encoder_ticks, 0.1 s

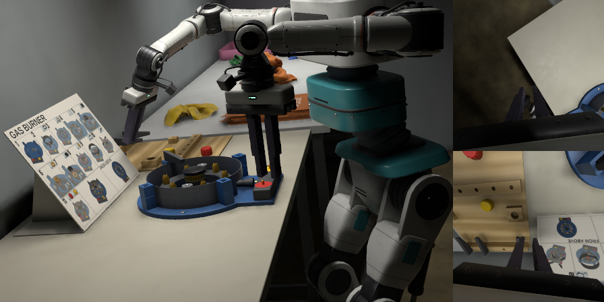R joints 102 47 -112 88 -108 74 -93, 599 -366 110, 33 -29 -90, 66 75 0, 21. L joints 110 69 -103 96 -82 95 -116, 451 408 178, 0 0 -100, 61 -79 0, 21. Torso joints 345. Base. Camera 867 1586 587, -26 -92 -28, -94 31 -14
3204,2583,774,3046,817,2890,985,21,3300,2831,874,3137,1110,3127,725,21,345,0,0,2048

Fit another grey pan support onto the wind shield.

3195,2610,758,2969,823,2804,836,21,3300,2830,874,3136,1110,3127,726,21,344,0,0,2048
